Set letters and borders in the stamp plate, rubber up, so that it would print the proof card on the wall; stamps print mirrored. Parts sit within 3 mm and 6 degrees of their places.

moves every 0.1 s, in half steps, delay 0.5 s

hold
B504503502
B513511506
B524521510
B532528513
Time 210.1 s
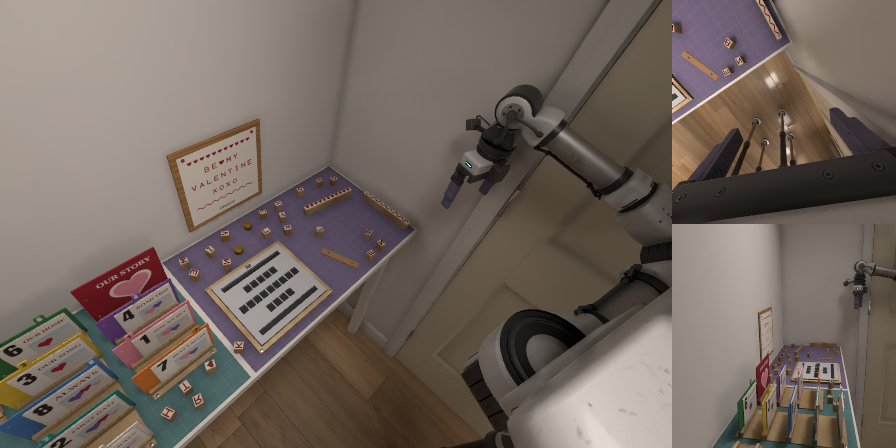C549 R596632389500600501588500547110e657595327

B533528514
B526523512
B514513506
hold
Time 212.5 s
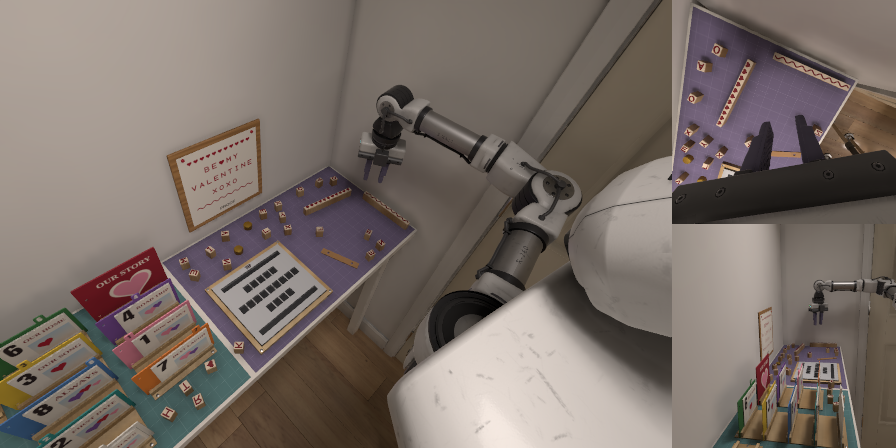C549 R547661431502600505597499474028e609603364

R457550567506542498500
R473530544504526498500
R488514523504514498500
R495508509
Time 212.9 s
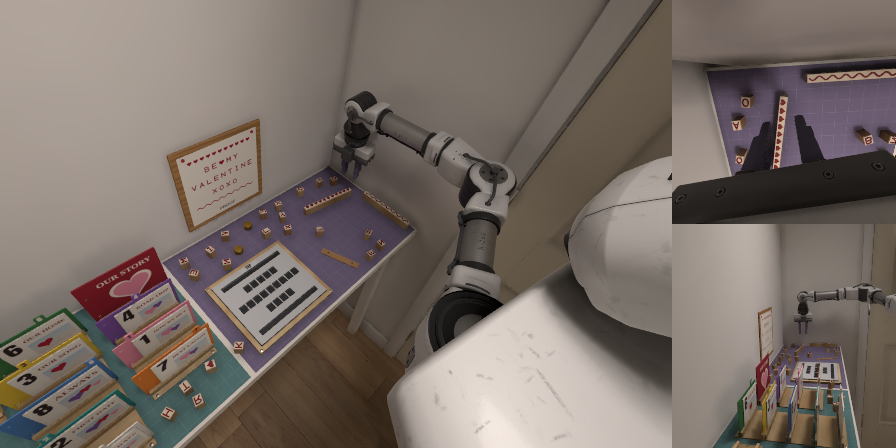C549 R536675449506600507579500439028e593609374

hold
hold
R500500500
hold
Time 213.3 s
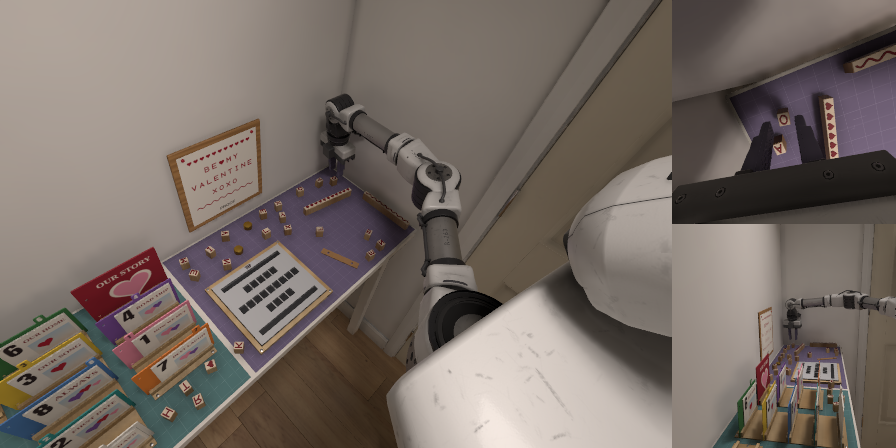C549 R529684461510599507560499420028e571618380

hold
R500506496
R501512493500498500500
R502528495
R499542498
R498542501
R498528501500500500472
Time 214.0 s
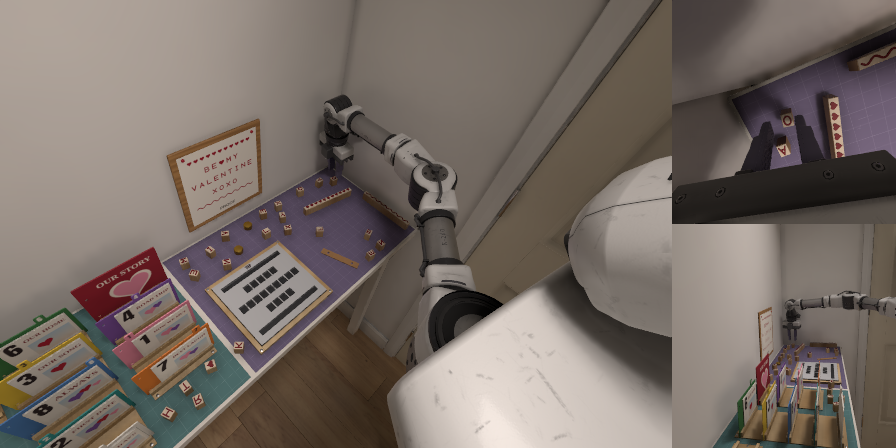C549 R528685462510599508559500420028e569619381

R500512500
hold
hold
hold
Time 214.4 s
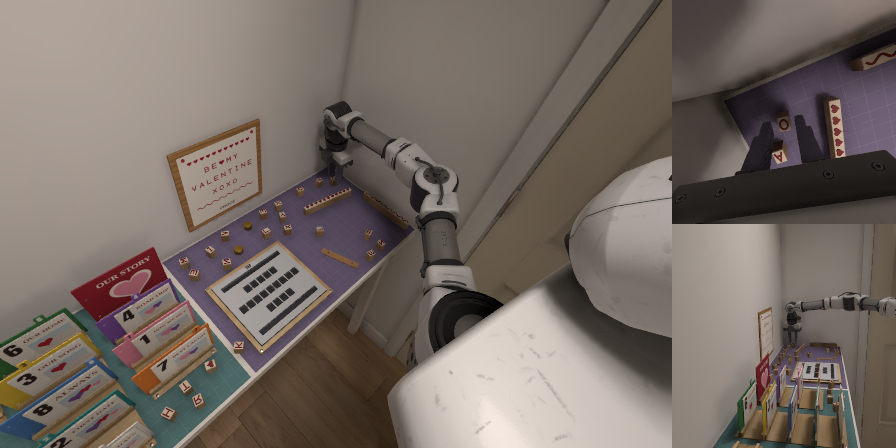C549 R528690461510599508560500420028e571621381

hold
R499496498
R495472483498506501500
R488446462498514501500
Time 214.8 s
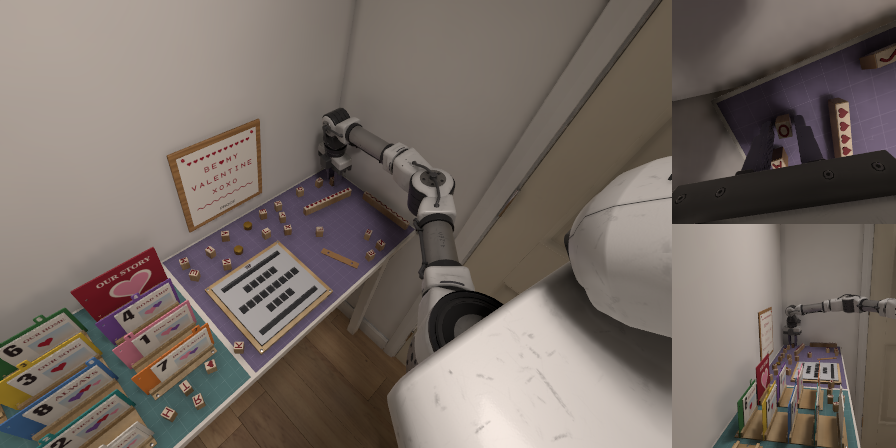C549 R528694461510599508560500420016e570623381

R477436427500526500500
R468446396500536500500
R462466377497542499500
R460482371497544499500
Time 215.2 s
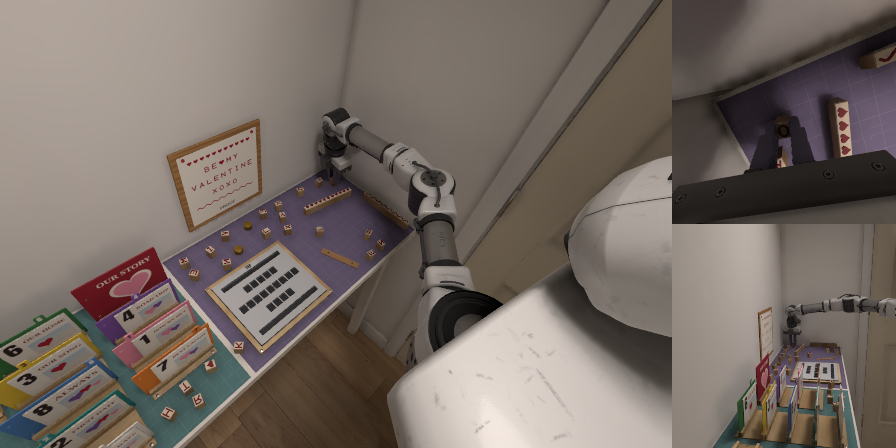C549 R528694460510599507560500420015e570623381

R459490370497546499500
R458492368498546501500
R458496368498546501500
R459498370497546499500
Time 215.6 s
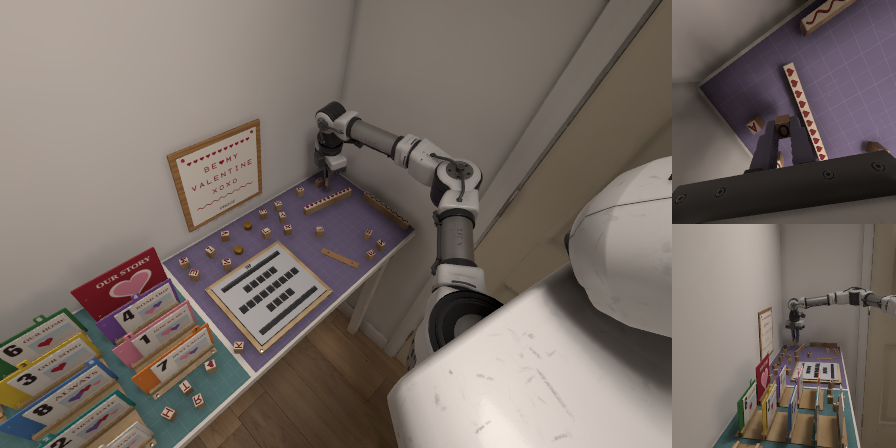C549 R521681440511599506538501408015e582612378

R459500370497546499500
R457502370498546501500
R457504370498546501500e480496504
R457508370498546501500
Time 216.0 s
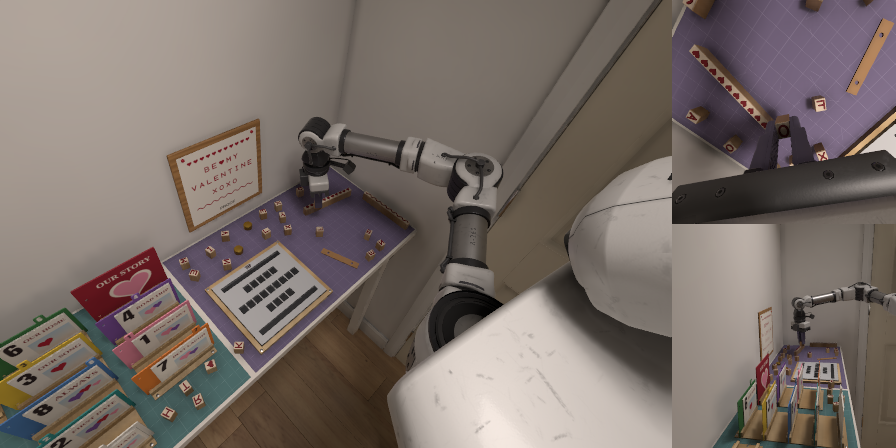C549 R514679416512599502511501401015e586607376

R457510370497546499500
R457510370497546499500
R459512374500544500500
R464512385500542500500
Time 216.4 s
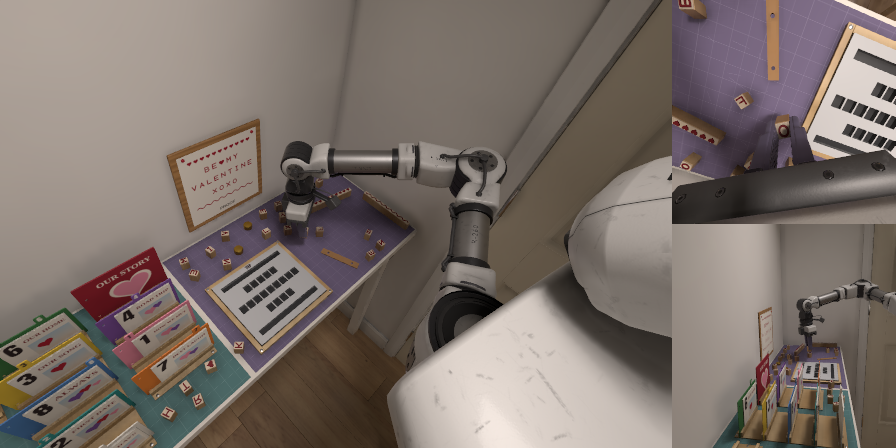C549 R504679386512599498473501404015e584603375

R472508414500532500500
R481504445498520501500
R491502473498510501500
R497502493
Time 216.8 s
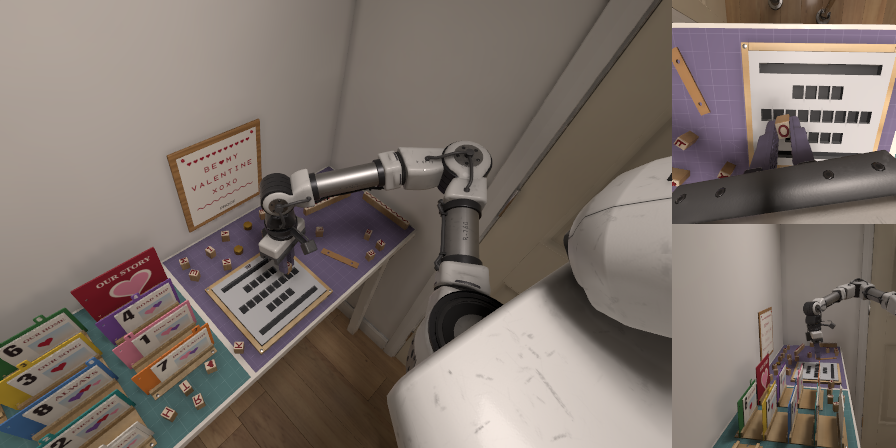C549 R494681359510599494444500417015e575601377

R500502500
hold
hold
R497508499
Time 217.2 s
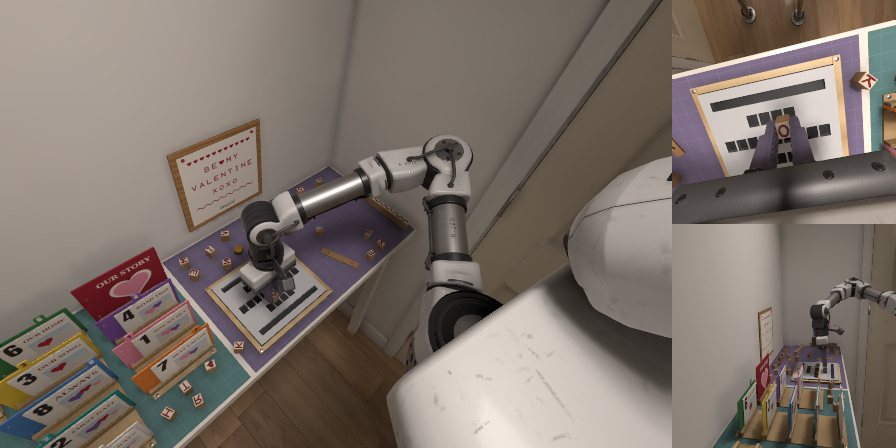C549 R490682346509599492431500428015e568601378

R495518498
R495524498
R497526499
R500524500
R500520500
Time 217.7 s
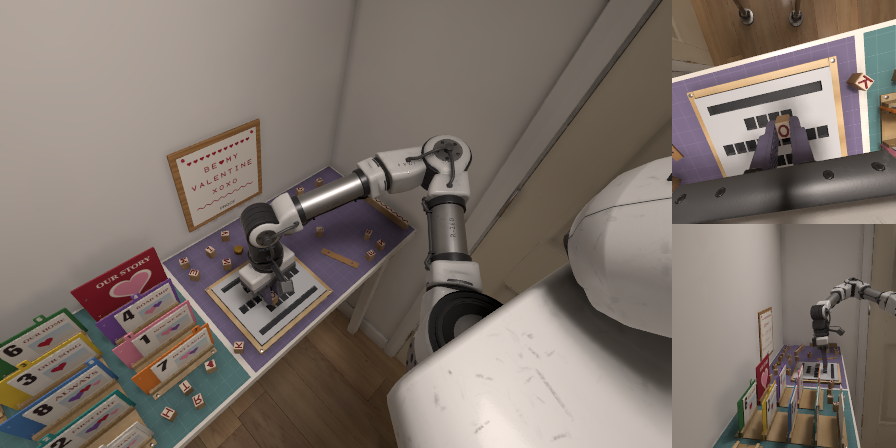C549 R490683345509599491431500428015e567601378

R500520500
R500518500e497516503
R500512500
hold
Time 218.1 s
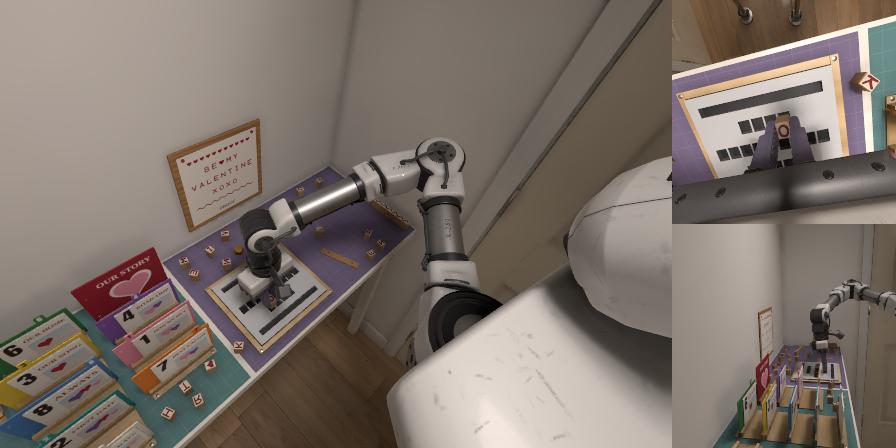C549 R489688345509599491431500428015e566604379

hold
R500500500
hold
hold
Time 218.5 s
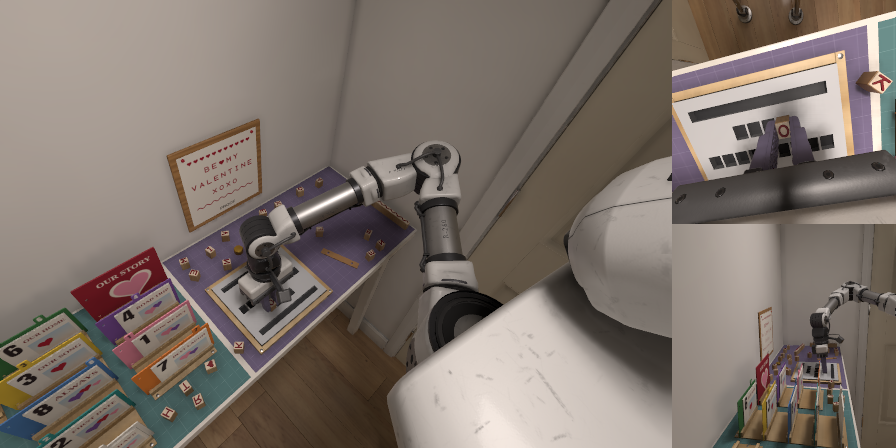C549 R489691345509599491431500428015e565606379

hold
R500500500500500500510
R500500500500500500508
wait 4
R500490500
R500464500
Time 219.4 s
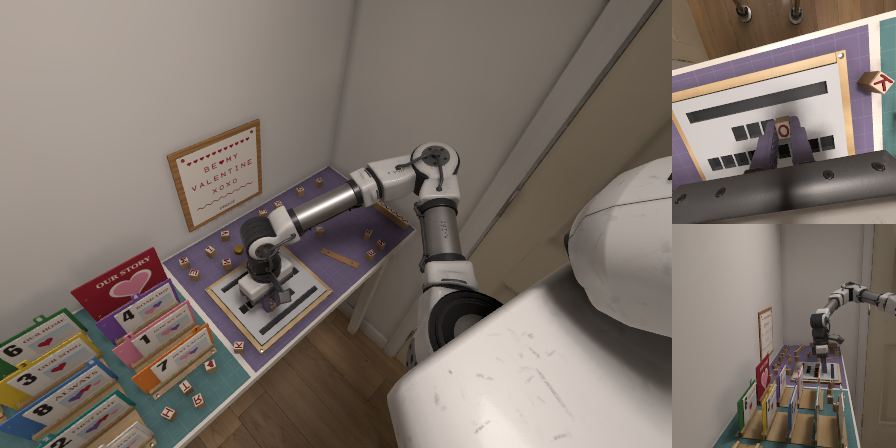C549 R489692345509599491431500428015e565606379

R498446494500500500505
R488454483503500503500
R472472464507500506500
R450484439508500509500
R435490419511500510500
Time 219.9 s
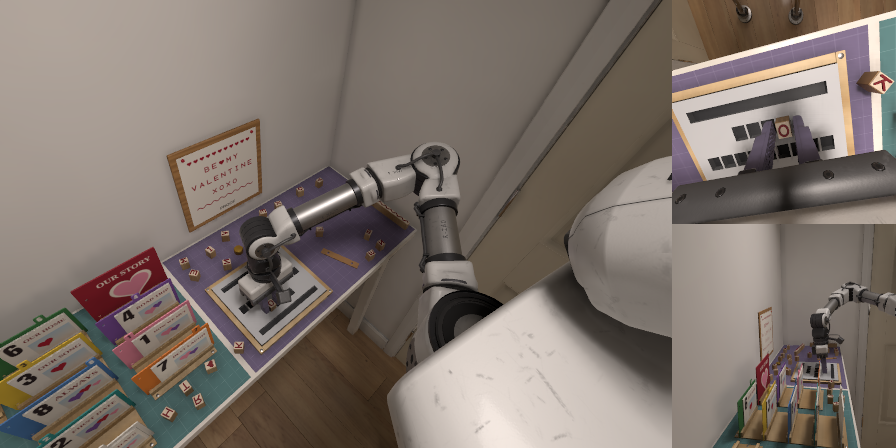C549 R489691345509599491431500428023e565606379

R426494408513500514500
R422496405515500515500
R424500404513500516500
R425504406513498514500e378498459
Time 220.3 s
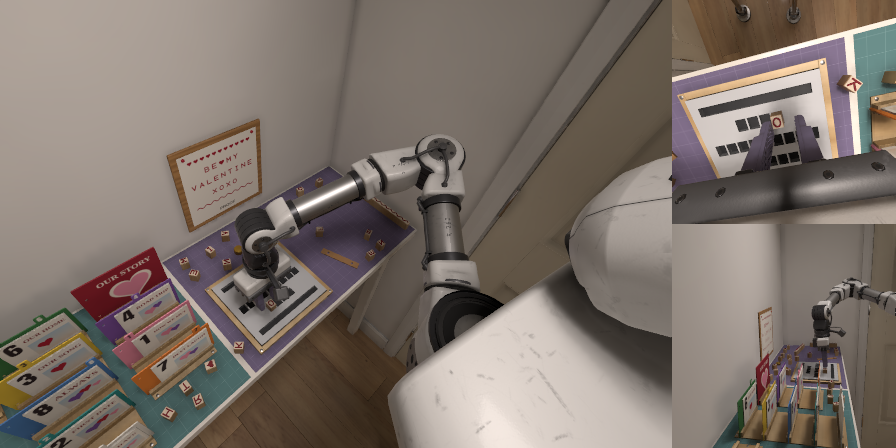C549 R485681340506600495431500428028e559599378

R426506410513500514500
R435512419512500512500
R453524442508500509500
R472530466505500507500
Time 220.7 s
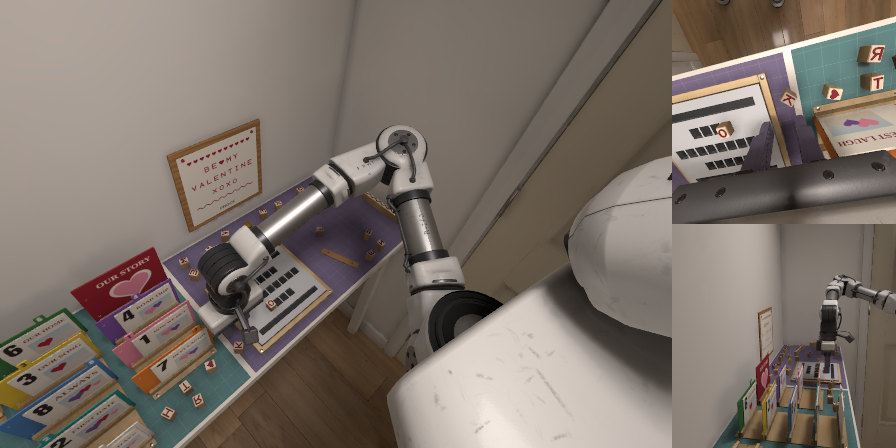C549 R469680320496600505431500428028e534596373

R488522488
R497510497
hold
hold
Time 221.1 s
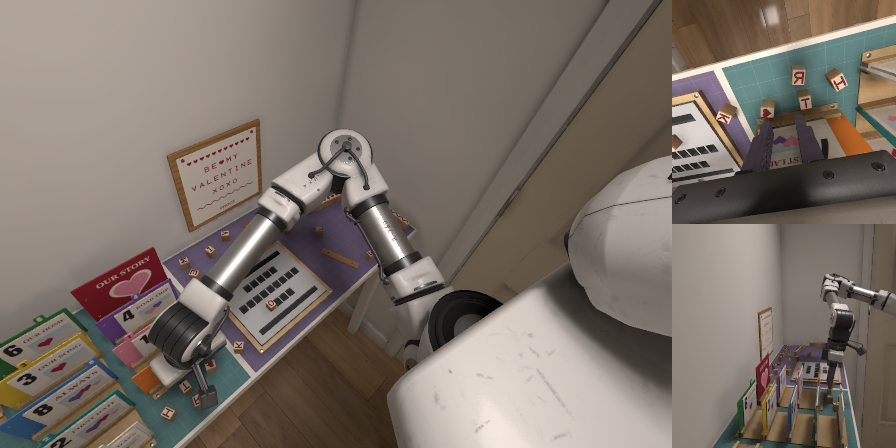C549 R455682302487598513431501428028e512597362

R502516499
R501532497
R501534497500498500500
R499526498500498500472
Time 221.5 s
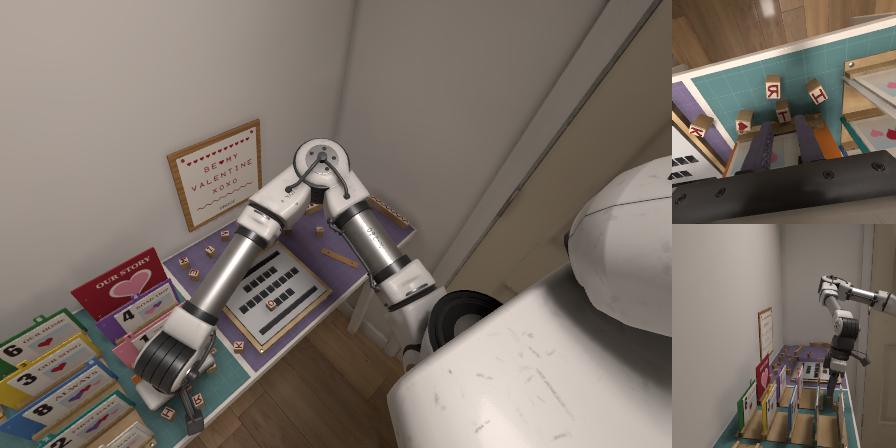C549 R452686299485598515431500428028e509598361

R500514500
hold
hold
hold
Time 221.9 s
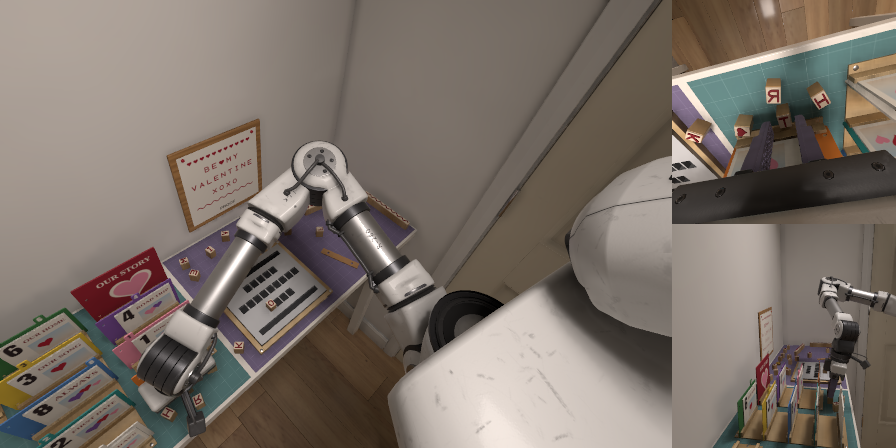C549 R452690299485598515431500428028e508600361

hold
R503496501500498500500
R508472503500488500500
R517446508500474500500
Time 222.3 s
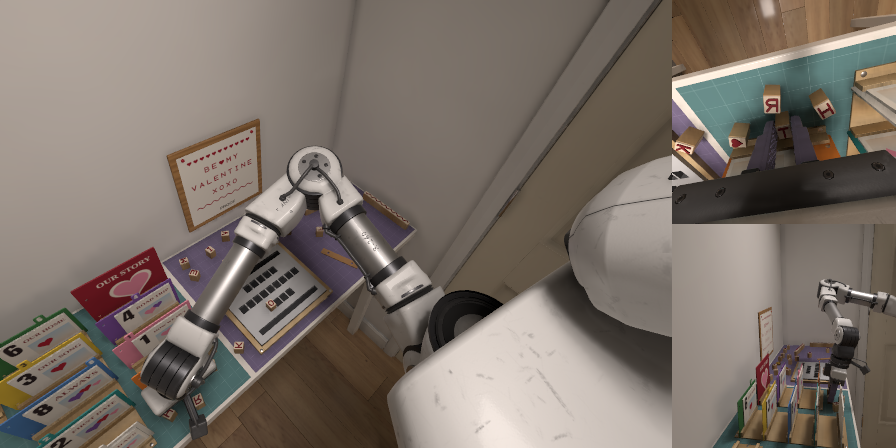C549 R452693299485598514431500427016e507602361

R530442520500450500500
R542456528499428498500
R549476533497416499500
R550488535497412499500
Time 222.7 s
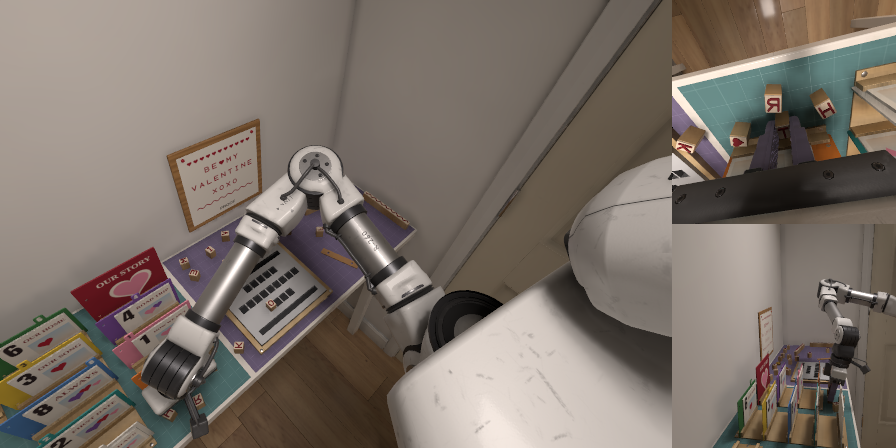C549 R453692299485598514432500426015e507602361

R548496536500410500500
R545496539500410500500
R542498543500410500500
R539498546497408499500
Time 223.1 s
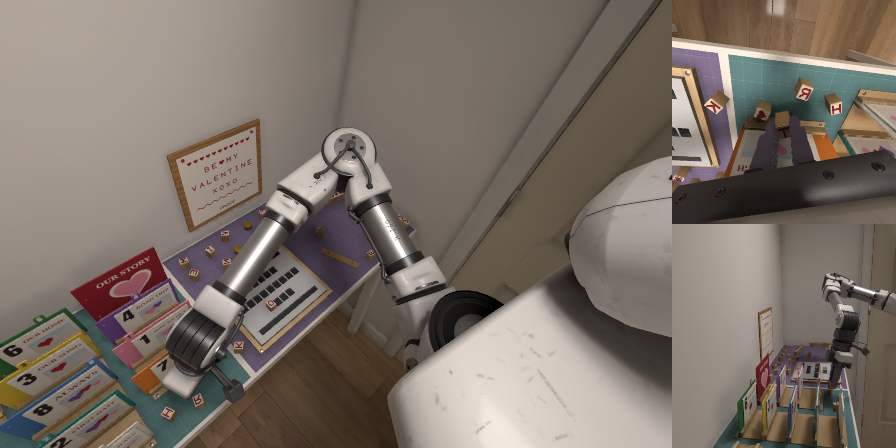C549 R461681305480598505475500403015e525595369

R536500548499408498500
R531500552500410500500
R528500555500410500500
R525502559498408501500
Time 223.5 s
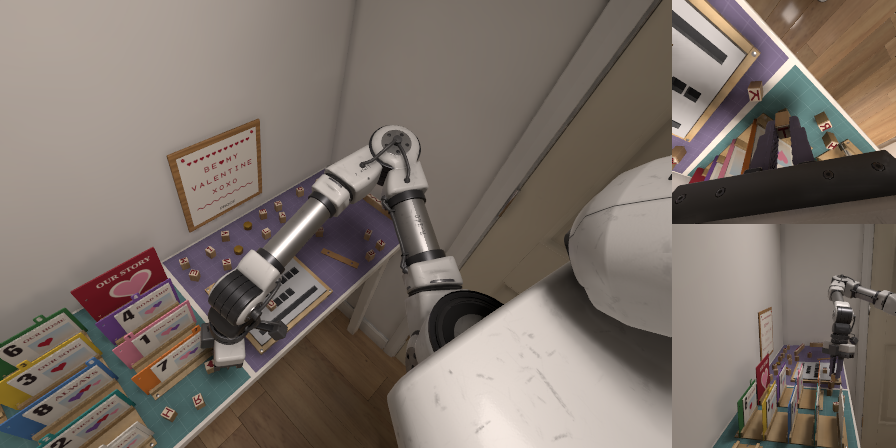C549 R470680312480598494531500405015e541597375

R521504563498408501500
R518504566500408500500
R514504568500408500500
R513506571500408500500
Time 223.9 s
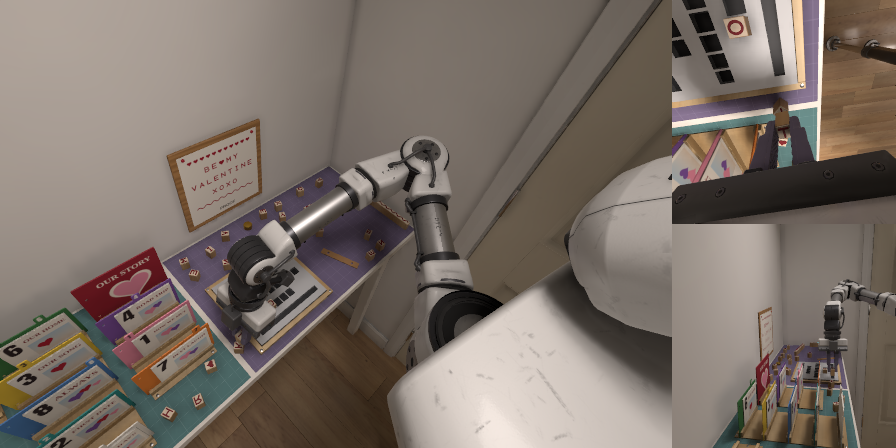C549 R478680324490598482587500451015e560605379

R510506570501412502500
R509508566501418502500
R506524550500438500500
R505538533502460499500
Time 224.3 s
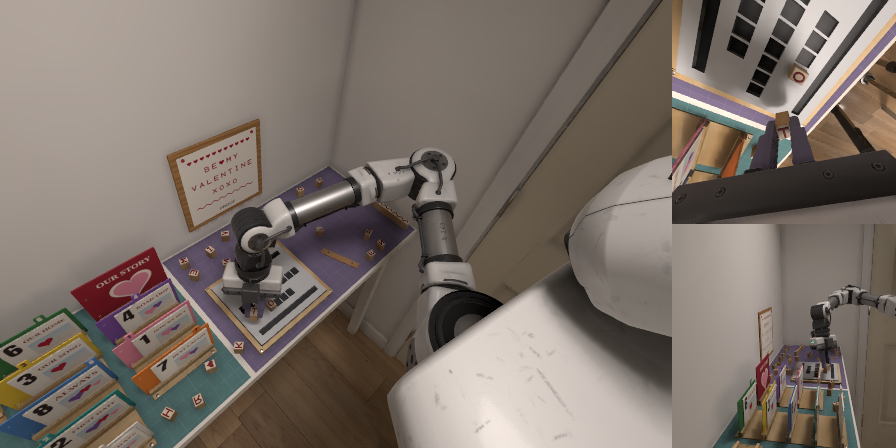C549 R482681338503598479599500515015e565611380

R503530516503480501500
R500512504
hold
R500500500500500500500
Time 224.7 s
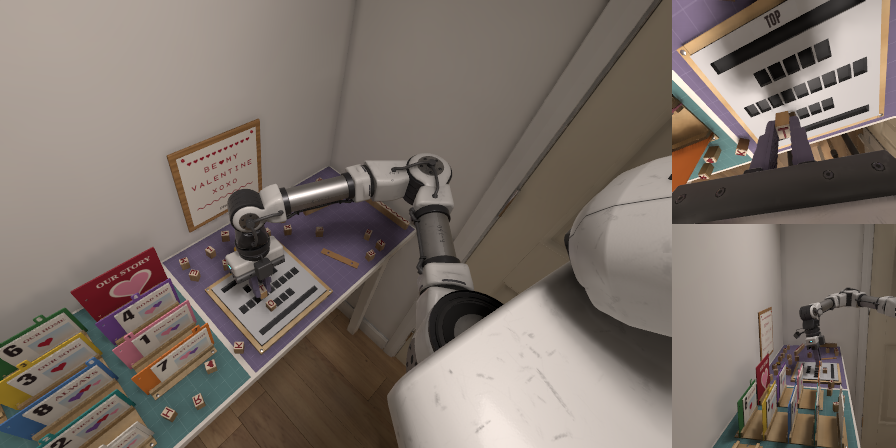C549 R484683350513598483578501563015e564614381

hold
R500500500
hold
hold
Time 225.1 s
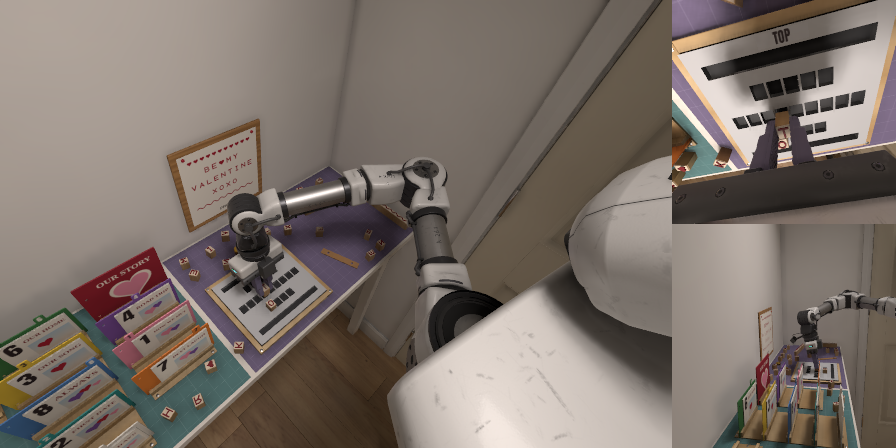C549 R485688353515598486569500572015e563617381

R498502501
R498506501
R498508501
R498512501
R500516500
R500518500
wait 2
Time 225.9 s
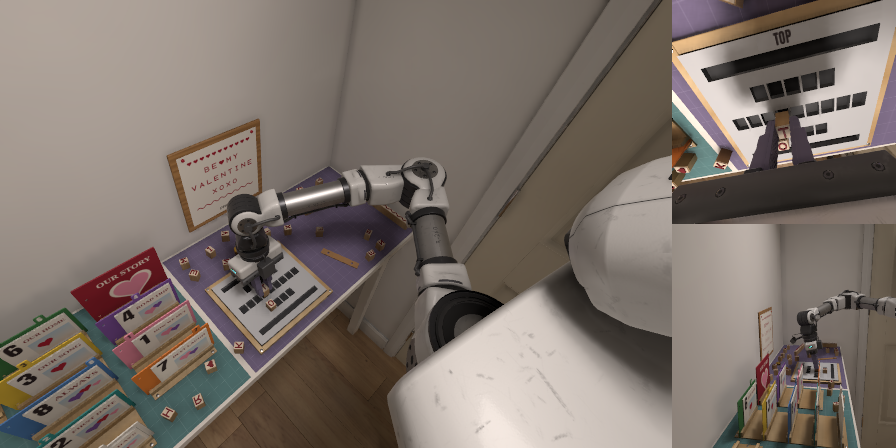C549 R484689353515598486569500572015e563617381

R500502500
hold
R500502500500500500510
R500502500500500500508
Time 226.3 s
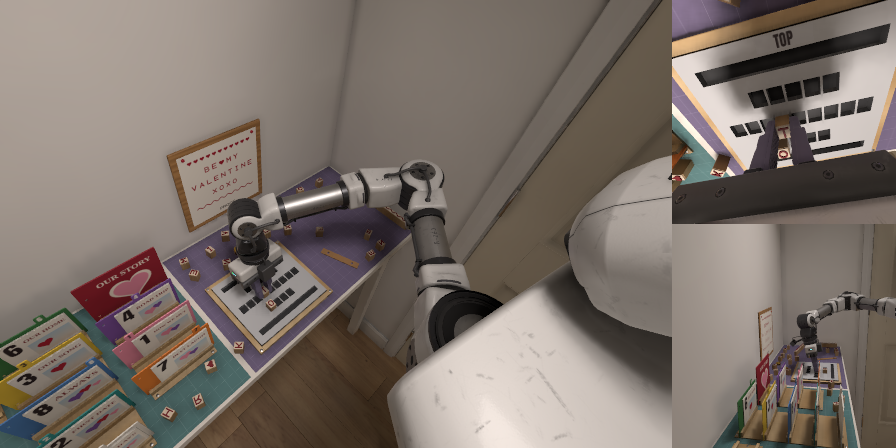C549 R484692353515598486569500572016e562619381

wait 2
R500494500
R500470500
R497448499500498500505
R484450503501494502500
R466466506502486504500
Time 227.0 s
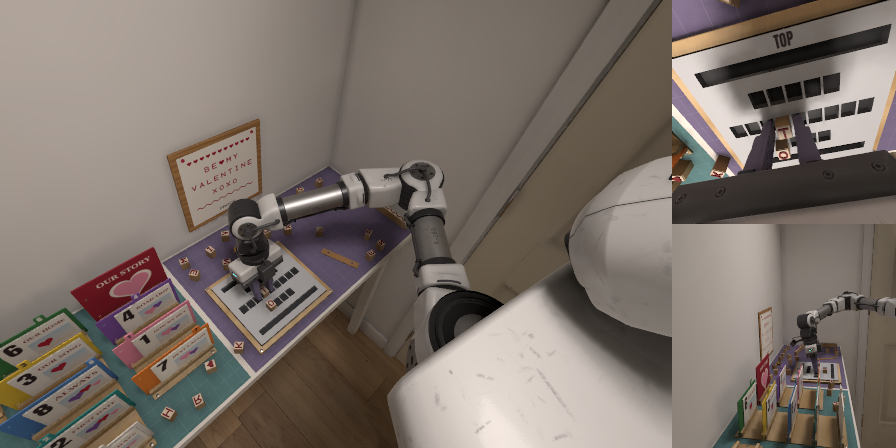C549 R484692353515598486569500572023e562619381

R433482516505472507500
R405490521509460511500
R388496524508452514500
R385500526506450515500
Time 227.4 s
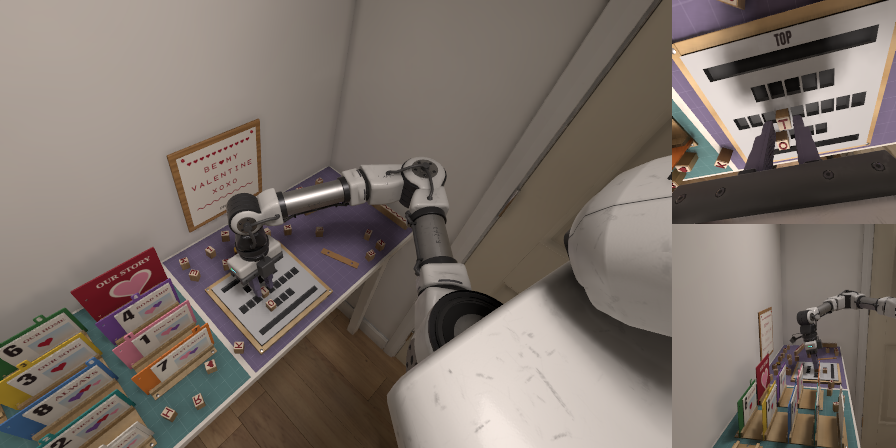C549 R484686353515598486569500573023e563616381

R387504527506452515500
R393510524504456515500
R418524518504466514500
R448536511504478509500
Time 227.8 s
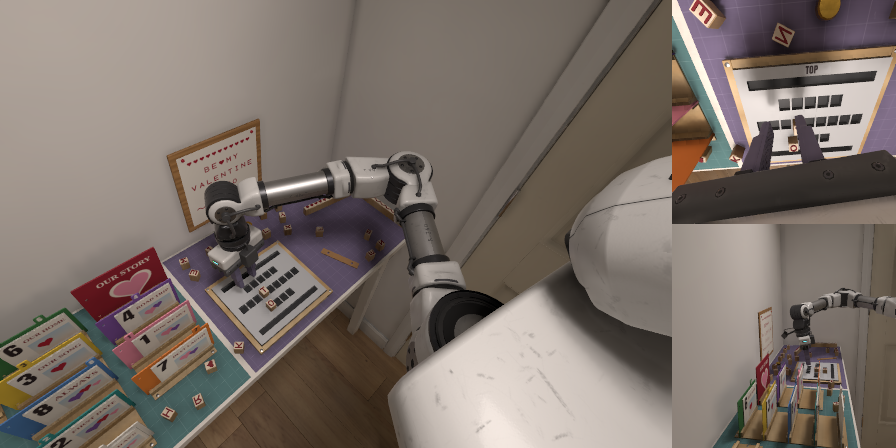C549 R468681357511599493550500586028e547615380

R475530507502488506500
R491516504
hold
hold
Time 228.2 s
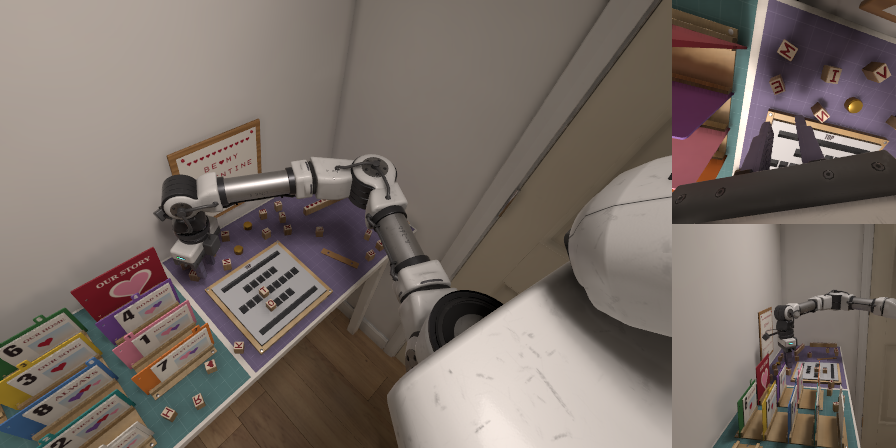C549 R448682361504600498522501598028e534617377

hold
R503516501500502500500
R503530503
R503534503
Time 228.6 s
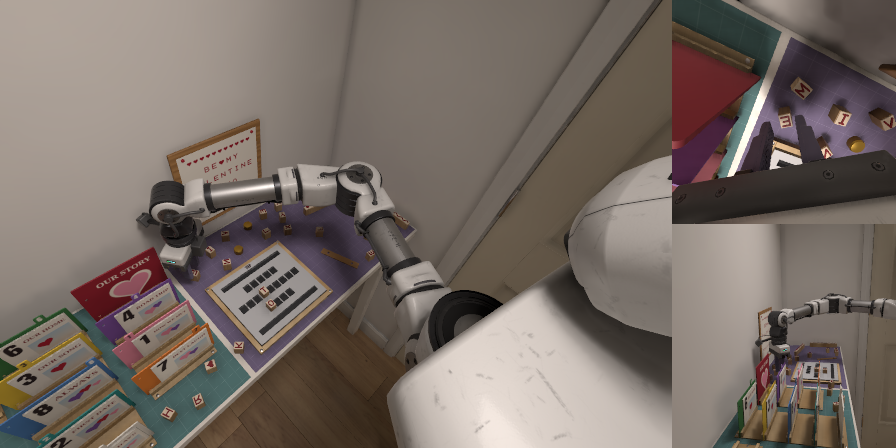C549 R441688363500600500511500599028e530620376

R500526500500500500472
R499514498
hold
hold
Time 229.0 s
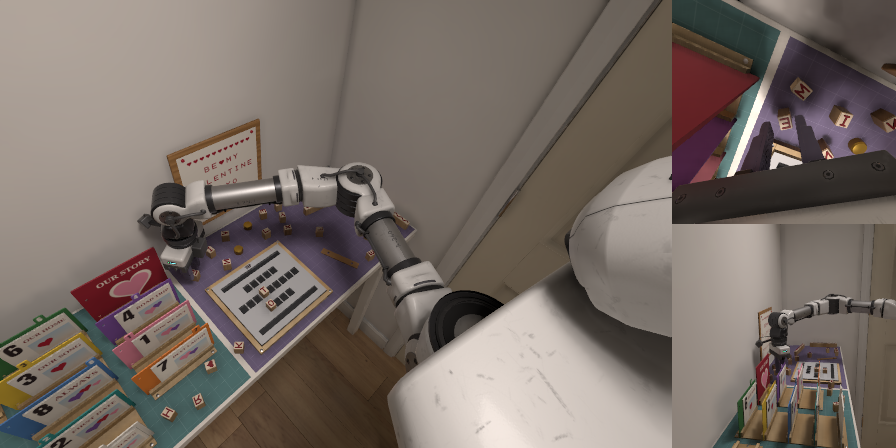C549 R441690363500600500512500599028e530621376

R501500502
hold
R500496500500502500500
R504472500500508500500
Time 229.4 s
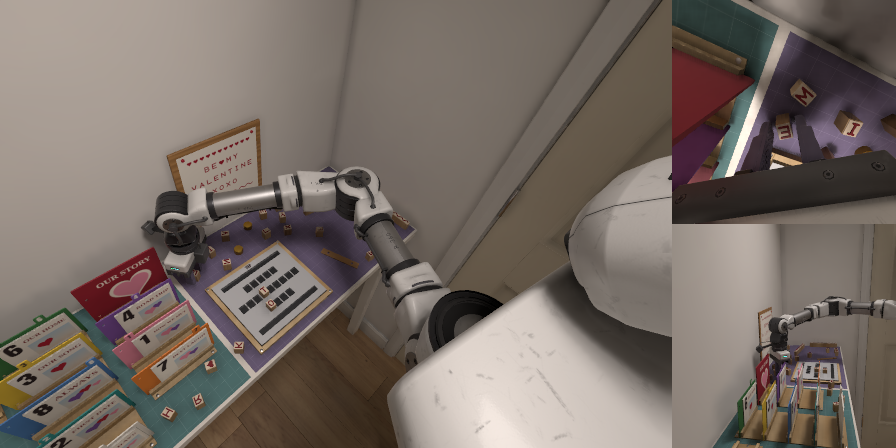C549 R441694363500600500512500599028e530623376

R511446500500514500500
R522438495500528500500
R538450488499540498500
R561472469499546498500
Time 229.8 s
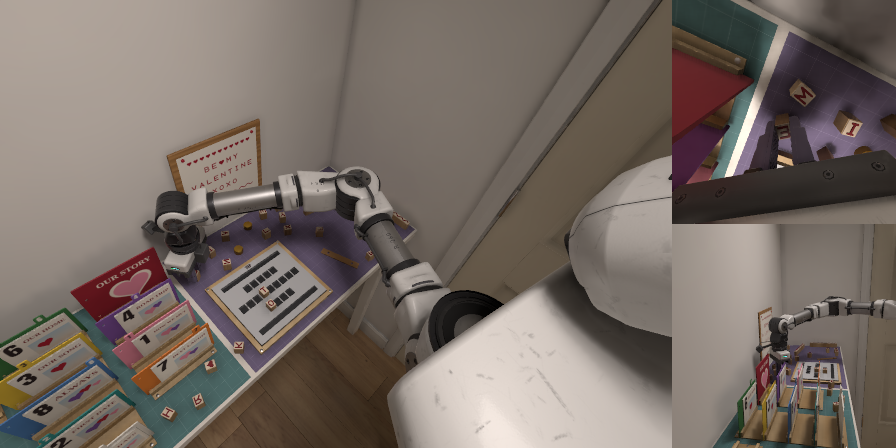C549 R441694363500600500513500599015e530623376

R582492452500548500500
R602504432500548500500
R612512421499544498500
R593528432499534498500
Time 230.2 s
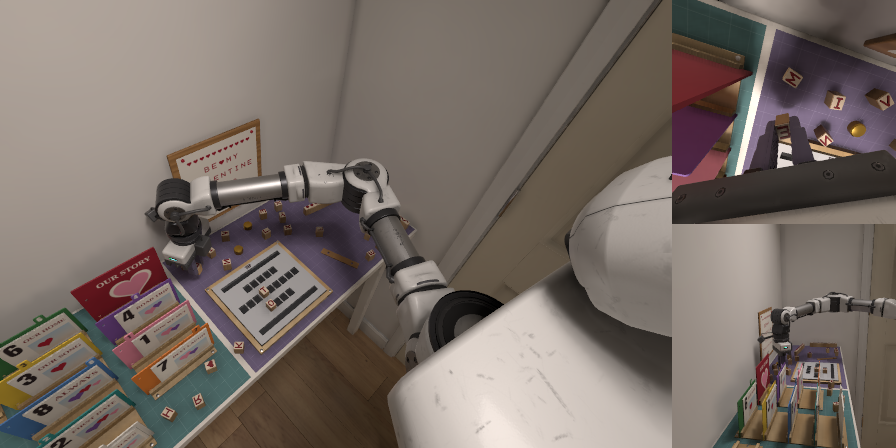C549 R446683362500600500531500595015e535617377

R562540452497522499500
R530532474497510499500
R511516491
hold
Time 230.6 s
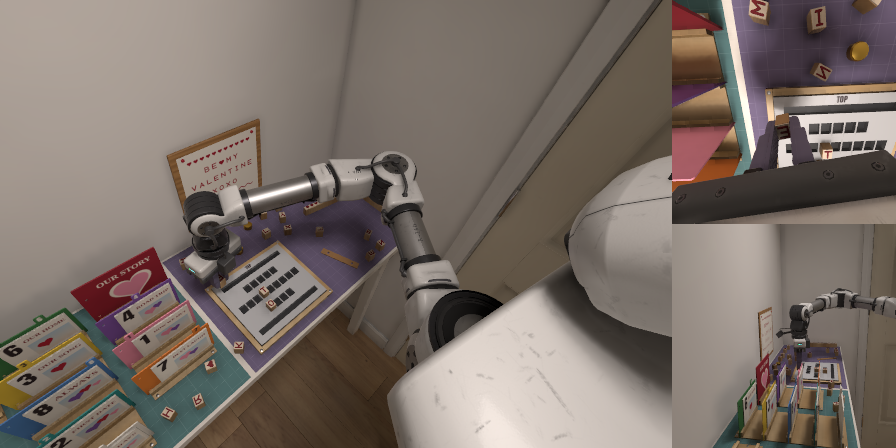C549 R462682351499600501559500581015e546614380

hold
hold
R498508501
R498514501500502500500
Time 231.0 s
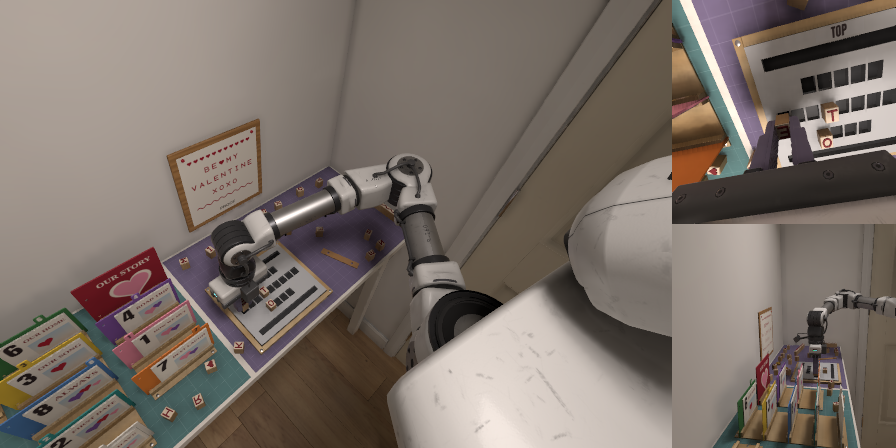C549 R474688343500600500569500572015e555616381

R500518500
R500518500
R500514500
hold
hold
